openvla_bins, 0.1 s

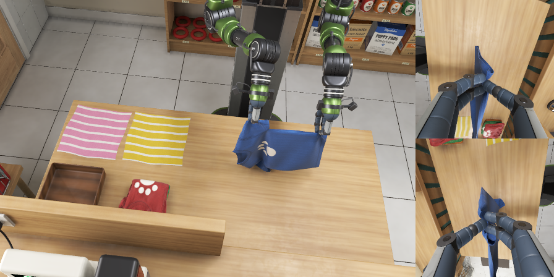R 154 -63 1274, -5 68 73, 11 -72 68, 0, tips 0 -4 141, 12 8 145, -12 7 144. L 386 -26 1290, -4 67 74, -3 74 -67, 0, tips 0 5 141, 12 -7 144, -12 -6 144. Base. Camera 1356, 4 -56 -83

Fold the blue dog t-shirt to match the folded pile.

129 134 129 129 128 128 0 128 128 128 128 128 128 128 128 128 128 133 130 130 127 126 0 128 128 128 128 128 128 128 128 128 128 128 128
